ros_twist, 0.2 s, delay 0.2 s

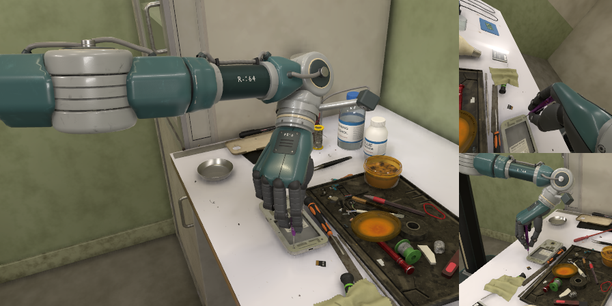R 618 -340 61, -5 -12 -99, -71 -70 12, 0, tips 15 40 124, 25 56 126, 6 51 124, -10 41 61, -21 40 55. Camera 398 -757 447, 26 83 -49, 94 -33 -8

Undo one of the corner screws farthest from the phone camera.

twist: {linear: {x: 0.000, y: 0.003, z: -0.011}, angular: {x: 0.00, y: 0.00, z: 0.00}}
gripper: {position: 0.000}
thumb: {thumb_x: 0.000, thumb_y: 0.000, thumb_z: 0.000}
index: {index_x: 0.000, index_y: 0.000, index_z: 0.000}
middle: {middle_x: 0.000, middle_y: 0.000, middle_z: 0.000}
ring: {ring_x: 0.000, ring_y: 0.000, ring_z: 0.000}
little: {little_x: 0.000, little_y: 0.000, little_z: 0.000}
